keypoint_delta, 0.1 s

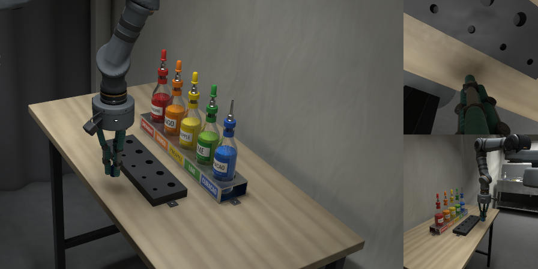R -154 823 1247, 1 100 0, 97 -1 22, 12. Camera 883, 4 49 87, 100 -9 0

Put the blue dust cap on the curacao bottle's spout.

R527459499504501501495501499
